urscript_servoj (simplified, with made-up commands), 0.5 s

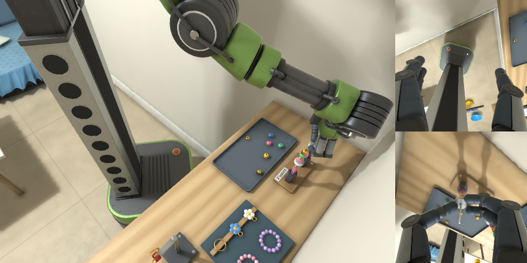R joints 26 27 45 43 -86 70, 563 -366 108, 0 8 -100, -25 -97 -8, 11, tips 0 -14 129, 12 14 131, -12 15 131. L joints -29 -19 126 30 -78 131, 319 23 255, 2 -2 -100, 18 -98 2, 126, tips 0 75 145, 12 -74 147, -12 -74 147. Torso joints 842. Base. Camera 202 -733 669, 6 64 -77, 99 -13 -3
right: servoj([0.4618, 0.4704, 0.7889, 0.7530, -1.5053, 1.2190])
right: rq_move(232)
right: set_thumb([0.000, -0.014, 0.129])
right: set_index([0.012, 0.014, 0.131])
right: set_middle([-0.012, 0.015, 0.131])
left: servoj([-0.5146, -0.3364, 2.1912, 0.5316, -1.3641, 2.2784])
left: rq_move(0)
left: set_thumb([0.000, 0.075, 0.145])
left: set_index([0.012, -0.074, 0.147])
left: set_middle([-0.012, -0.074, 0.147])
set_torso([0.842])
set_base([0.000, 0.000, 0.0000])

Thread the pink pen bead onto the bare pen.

right: rq_move(197)
right: set_thumb([0.000, -0.023, 0.129])
right: set_index([0.012, 0.023, 0.131])
right: set_middle([-0.012, 0.022, 0.131])
